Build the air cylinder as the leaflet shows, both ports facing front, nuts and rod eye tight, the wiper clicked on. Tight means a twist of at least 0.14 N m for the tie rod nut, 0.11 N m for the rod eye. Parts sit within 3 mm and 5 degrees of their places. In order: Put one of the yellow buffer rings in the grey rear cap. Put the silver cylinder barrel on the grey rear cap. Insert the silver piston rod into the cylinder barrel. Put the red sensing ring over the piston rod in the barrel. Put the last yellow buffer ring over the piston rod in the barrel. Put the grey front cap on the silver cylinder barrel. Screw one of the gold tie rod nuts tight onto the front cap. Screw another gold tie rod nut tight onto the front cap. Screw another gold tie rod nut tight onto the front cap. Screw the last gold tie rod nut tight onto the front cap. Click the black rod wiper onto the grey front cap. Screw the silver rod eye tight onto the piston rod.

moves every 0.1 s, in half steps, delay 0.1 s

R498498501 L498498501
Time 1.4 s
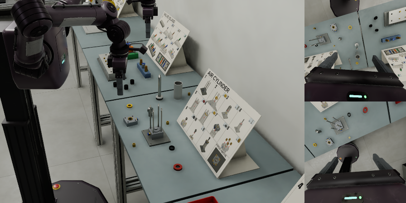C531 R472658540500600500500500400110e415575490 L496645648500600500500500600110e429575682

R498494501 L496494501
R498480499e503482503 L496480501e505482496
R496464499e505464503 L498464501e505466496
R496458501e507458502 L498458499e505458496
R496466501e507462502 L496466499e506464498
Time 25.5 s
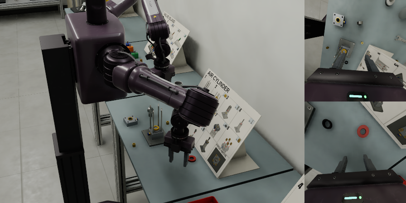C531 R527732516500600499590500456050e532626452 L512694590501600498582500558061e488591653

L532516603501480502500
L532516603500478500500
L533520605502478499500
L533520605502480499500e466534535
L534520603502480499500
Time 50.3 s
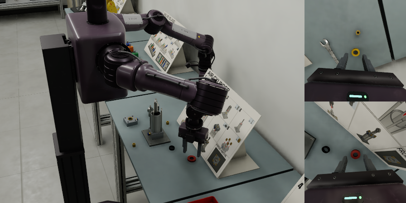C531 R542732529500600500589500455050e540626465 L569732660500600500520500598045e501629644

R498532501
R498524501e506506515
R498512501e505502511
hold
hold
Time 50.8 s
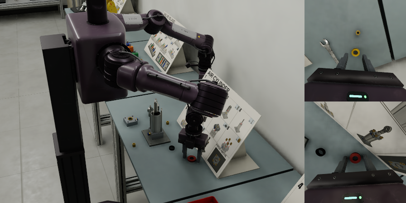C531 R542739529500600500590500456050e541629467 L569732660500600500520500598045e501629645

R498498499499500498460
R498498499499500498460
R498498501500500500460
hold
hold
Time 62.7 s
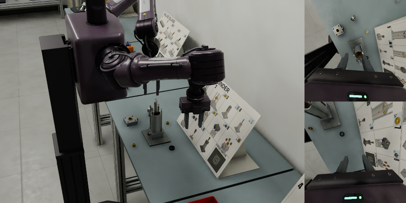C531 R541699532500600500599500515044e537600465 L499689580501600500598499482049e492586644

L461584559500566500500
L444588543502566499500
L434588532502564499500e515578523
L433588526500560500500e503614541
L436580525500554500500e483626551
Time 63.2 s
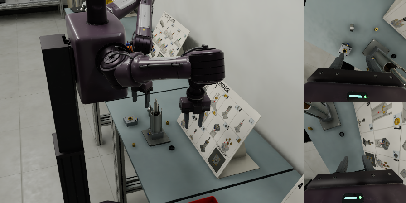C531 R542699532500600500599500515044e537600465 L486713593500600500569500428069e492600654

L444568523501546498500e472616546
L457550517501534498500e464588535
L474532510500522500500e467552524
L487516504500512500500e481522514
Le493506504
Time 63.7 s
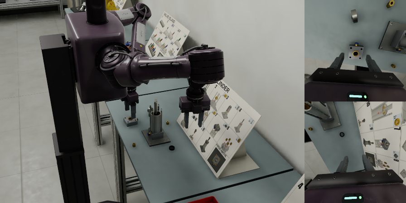C531 R541699532500600500599500515044e537600465 L474728598500600500541500409069e485627664

hold
hold
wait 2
L499498498
L499498496
hold
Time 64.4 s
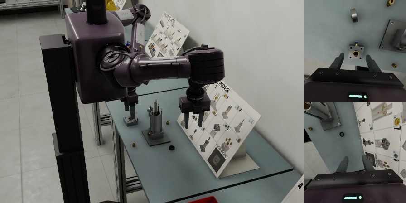C531 R541699532500600500599500515044e537600465 L474728598500600500541500409069e484627664

hold
hold
L499514498e489522505
L499530496e481542508
L498538499e485538504
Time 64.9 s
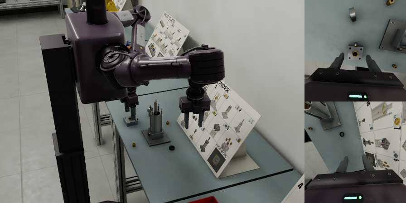C531 R541699532500600500599500515044e537600465 L474730597500600500541500409069e484630664

L498538501e490526501
L500532500e488522503
L499522498e487520504
L498512501e490512503
Le495502504
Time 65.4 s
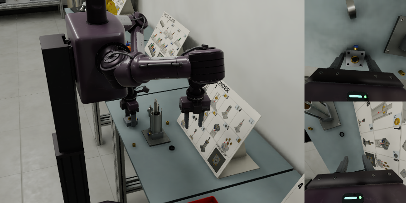C531 R542699532500600500599500515044e537600465 L475738597500600500541500409069e481638665

hold
L498498499500500500460
L498500499500500500460
L498500499500500500460
hold
L498498501500500500460
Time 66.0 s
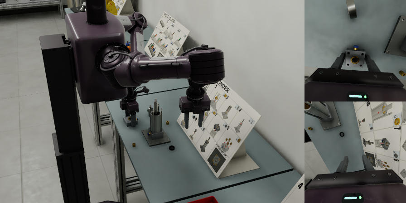C531 R542699532500600500599500515044e537600465 L474739597500600500541500409057e480639665

L498498501500500500490
L498498501500500500490
L498498499500500500490
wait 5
L500478500500520500500
L504456499500544500500
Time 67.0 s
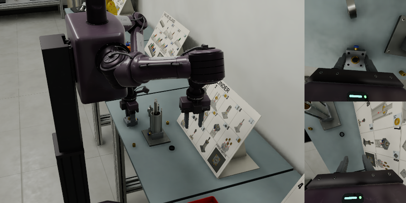C531 R541699532500600500599500515044e537600465 L474738597500600500539500408053e480639665

L519438494500568500500
L535426492500588500500
L550420492502596499500
L556420492502598499500e521420486
L555420495500598500500e506422492
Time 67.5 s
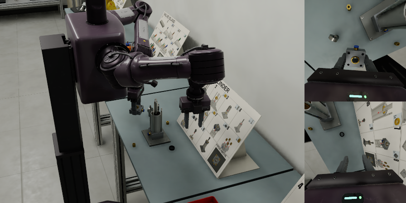C531 R542699532500600500599500515044e537600465 L484719596500600500464500407053e486624663

L553418497500598500500e492426502
L549416503500598500500e484430501
L546416501500600500500e480414497
L540424493500600500500e487416483
L534432480500598500500e497436476
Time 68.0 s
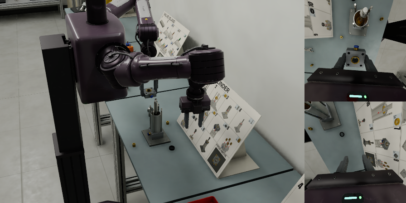C531 R541699532500600500599500515044e537600465 L498697595500600500403500476053e484602662

L528444461500598500500e513454465
L519456442500598500500e527462450
L509470424500598500500e541468434
L504480413500596500500
L499488419500588500500
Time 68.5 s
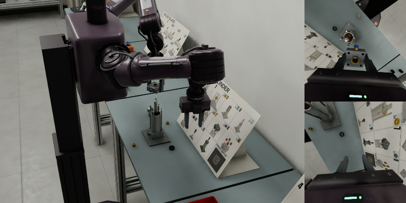C531 R542699532500600500599500515044e537600465 L504684580500600500424500565053e489588650

L498496436500574500500
L498508465499552498500
L497516490498534499500
L496512501498518501500
hold
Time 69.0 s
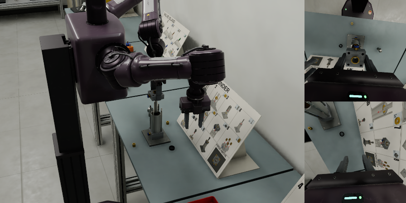C531 R542699532500600500599500515044e537600465 L505686568500600500468500595053e497586636

hold
hold
L498514501
L498528501
L499530502499498498500
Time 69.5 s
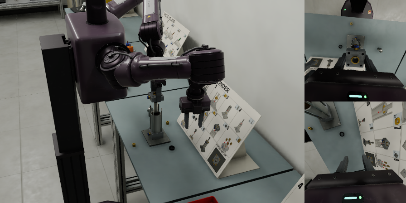C531 R541699532500600500599500515044e537600465 L505689568500600500469500595053e498587635

L497526503
L496524501
L496520499
L496510501
hold
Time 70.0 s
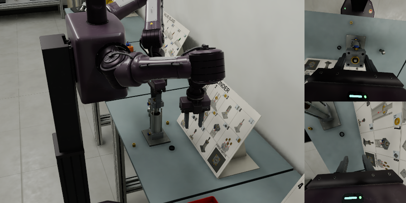C531 R542699532500600500599500515044e537600465 L505696569501600500468500595053e501591634

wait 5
L497498503
hold
hold
hold
L498506501
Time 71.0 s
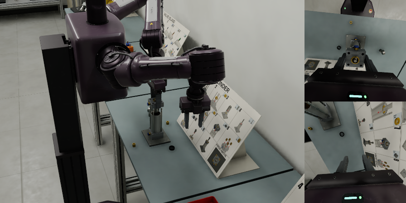C531 R542699532500600500599500515044e537600465 L505696569501600500468500595053e501591634

L498514501
L498516501
L498514501500500500500
hold
L496500501
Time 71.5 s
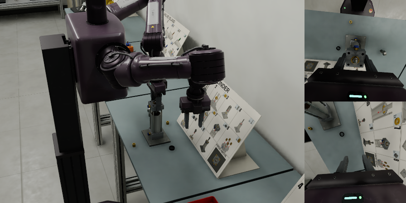C531 R542699532500600500599500515044e537600465 L505699569500600500468500595053e502593633

hold
hold
L498516501
L498532501
L498530501
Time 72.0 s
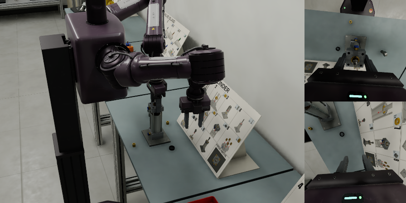C531 R541699532500600500599500515044e537600465 L505701569500600500468500595053e503595633

L496522501
L497512503
hold
L498500501
hold
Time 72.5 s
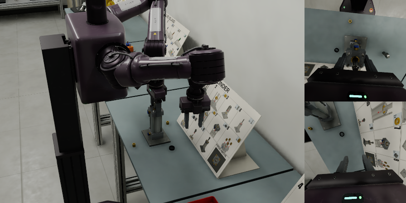C531 R541699532500600500599500515044e537600465 L505706569500600500468500595053e504598631

L498500501500500500515
L498500501500500500509
hold
hold
L496496501
L496476501
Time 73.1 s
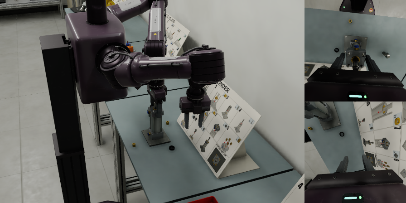C531 R542699532500600500599500515044e537600465 L505706569500600500468500595062e505598631

L496454501499494498500
L497440503500468500500e480466516
L497434503500438500500
L499438502500418500500
L500448506498406501500
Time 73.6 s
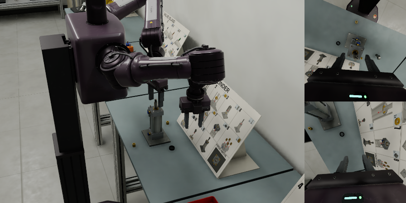C531 R541699532500600500599500515044e537600465 L505692569501600500439500579062e501591635

L508464521498402501500
L516480535500400500500e478490531
L521492544500400500500e474484531
L525496549500402500500e476498538
L528500552500402500500e479514542
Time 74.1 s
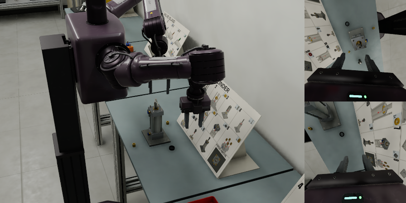C531 R542699532500600500599500515044e537600465 L509685577500600500400500496062e495589643

L528502552500400500500e475504536
L525500551500402500500e474496531
R497498503500498500483 L525498551499402498500e475504530
R489506518500486500500 L526500553499402498500e477514534
R483516540500470500500 L526502553500402500500e478504525
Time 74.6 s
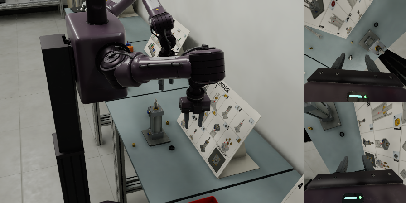C531 R541700532500600500599500517043e537600465 L517686591501600500446500416062e488590653

R475524566500452500500 L526502553500402500500e480496516
R468530582500438500500 L528500552500400500500e483504520
R464534592500430500500 L528500552500400500500e485514521
R465536596499428498500 L526500553500402500500e487514518
R467536595499428498500 L525500551500402500500e486500510
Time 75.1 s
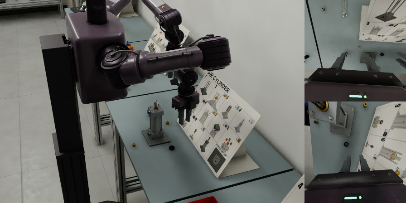C531 R534708553500600500575500566027e545601487 L525686606500600500538500407062e482592660

R469536594502428499500 L525500549500402500500e488500510
R469536592502428501500 L525498549502402499500e491512513
R467538589500428500500 L527498548502402499500e495518512
R466538589500430500500 L529500548500402500500e495506506
R465536587502430499500 L527500548500404500500e498498501
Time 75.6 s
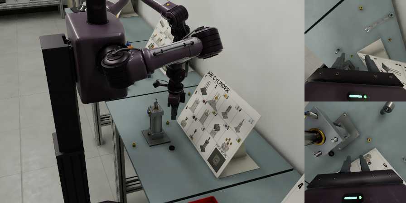C531 R525719579500600499515501599027e545606519 L533686620500600500597500477062e478594664

R469536572502436499500 L522498541500414500500e501504502
R478536554502446499500 L518500534500426500500e501510504
R488534529502462499500e483528536 L513500523502446499500
R495528506502476499500e502534506 L510498512502466499500
R499514496502488499500e505524496 L505498503500484500500
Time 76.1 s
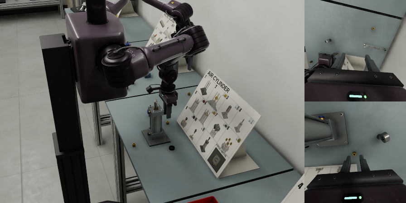C531 R519729595500600499466501594027e537612540 L539687631500600500590500544062e477595665

R501504496 L501498498
hold
R498498499500500500500
hold
R499498498
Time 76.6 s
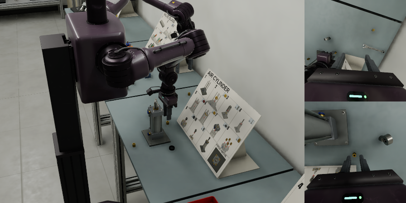C531 R519730595500600500462500593027e537615539 L539687632500600500588500548062e477595665

hold
R501498496 L498498494
R502498493 L500498492
hold
hold
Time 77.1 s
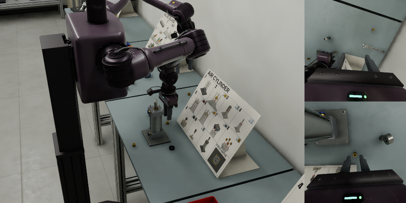C531 R519730594500600500462500593027e537615539 L539687631500600500588500548062e477595665

hold
R499514496500512500500
R499530496500522500500
R499532496500516500500e504540499
R499526498e503540495
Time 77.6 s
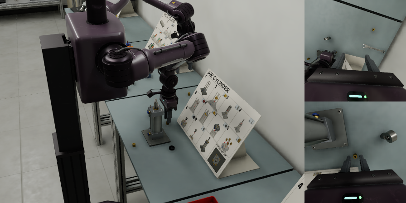C531 R519735594500600500472500596027e538618539 L539687631500600500588500548062e477595665

R499516498e502528493
Re501512496
hold
R499498498502500499473
hold
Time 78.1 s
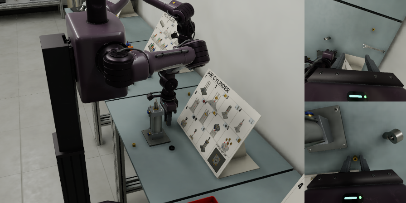C531 R519738594500600500473500596027e538624538 L539687631500600500588500548062e477595665

R499498498500500500500
hold
hold
hold
hold
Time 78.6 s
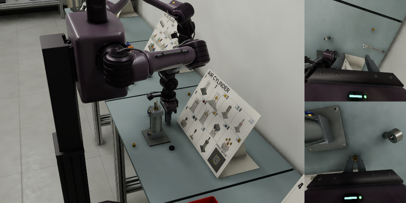C531 R520738594500600500473500596012e538624538 L539687631500600500588500548062e477595665

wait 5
R497500497
hold
hold
hold
R499478496500484500500
R498452494500466500500
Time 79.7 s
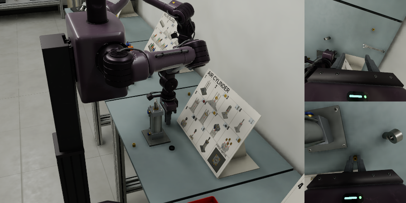C531 R519737594500600500471500596012e538624538 L539687631500600500588500548062e477595665

R497426488500446500500
R492408481500430500500e499410484
R493398475500424500500
R492396471500424500500
R489398468498422501500
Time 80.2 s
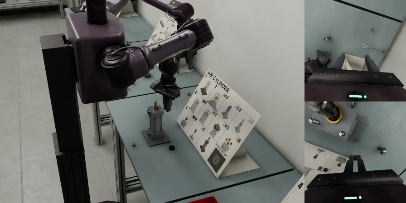C531 R518714590500600501422500562012e539604533 L539687631500600500588500548062e477596665

R486400465498420501500
R478404461498418501500
R468410453500418500500
R456426442500418500500e473432443
R446444430498418501500e474442445
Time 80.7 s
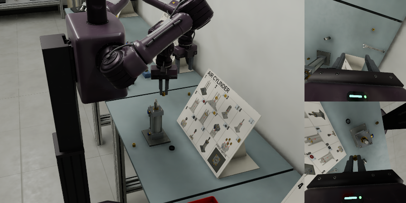C531 R512688579501600501401501489012e534580520 L539687631500600500588500548062e477595665

R447478426498420501500e483464455
R456514427498422501500
R471540450499432502500
R486552475501444502500
R495548491500458500500
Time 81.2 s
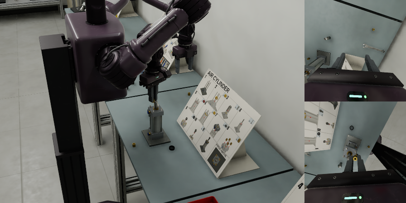C531 R502689563500600500433500426012e530572511 L539687631500600500588500548062e477595665

R497534497500472500500
R495516497
hold
R499498496
hold
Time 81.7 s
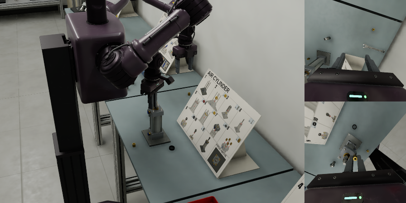C531 R501695562500600500446500416012e532576515 L539687631500600500588500548062e477595665

hold
hold
R501502502
R502504501499498498500
R502506499
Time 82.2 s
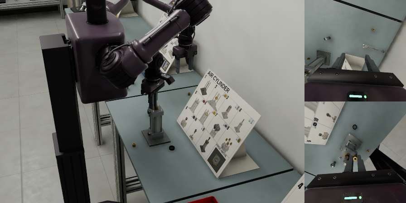C531 R502696562500600500446500416012e532576516 L540687631500600500588500548062e477595665

R499508498
R498508499
R498508499
R499510496
R499510496
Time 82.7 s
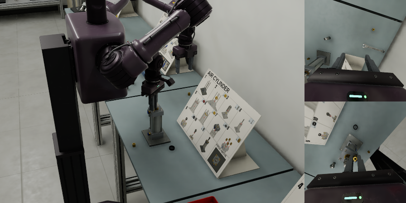C531 R502698563500600499447500415012e532577518 L539687631500600500588500548062e477595665

hold
hold
R499502498502548499500e507508496
R499500498502594499500
R499500498500610500500
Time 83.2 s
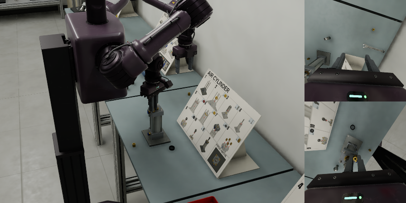C531 R502699563500600500428500431012e533578518 L539687631500600500588500548062e477595665

R499500498502612499500e518522489
R499500498502610499500
R499500498500610500500
R499500498500610500500e514522492
R499500498502610499500
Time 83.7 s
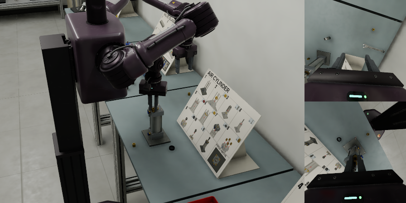C531 R502699563500600500402500519012e538585515 L539687631500600500588500548062e477595665

R499500498502610499500
R499500498500610500500e512522492
R498500499500610500500
R498500499500610500500
R498500499500610500500e511522495
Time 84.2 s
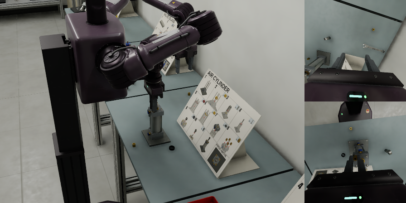C531 R502699563500600500479500598012e541591514 L539687631500600500588500548062e477596665

R498500499502610499500
R498500499502610499500
R498500499500610500500e510522493
R499500498501610502500
R499500498502610499500e508518491
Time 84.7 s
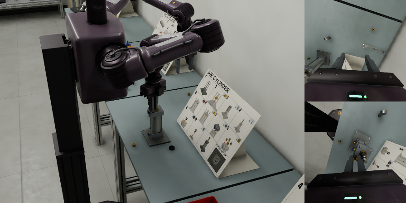C531 R502699563500600500575500566012e544597512 L540687631500600500588500548062e477595665

R499500498500610500500
R499500498500602500500
R499500498500562500500
R499500498500522500500
hold
